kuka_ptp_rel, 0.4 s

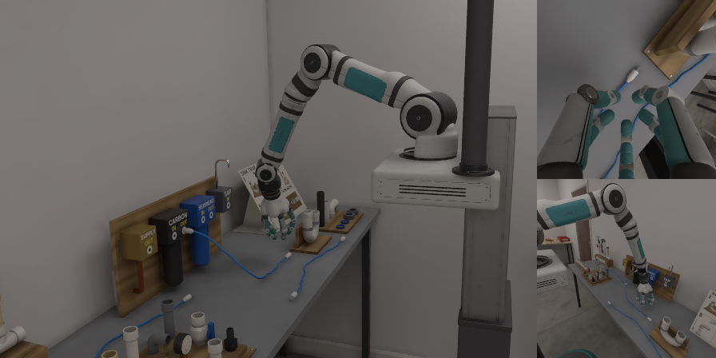R joints 16 60 92 143 -30 29, 581 -225 118, -4 -30 -95, -98 21 -3, 37, tips 0 -27 146, 25 -8 147, 16 21 147, -16 22 147, -25 -8 147. Torso joints 937. Base. Camera -102 1436 711, 39 -90 -22, -92 -39 -4

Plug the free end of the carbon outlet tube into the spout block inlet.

PTP_REL {A1 5.79, A2 2.16, A3 -2.11, A4 13.14, A5 3.21, A6 -7.22}
GRIP(37.5)
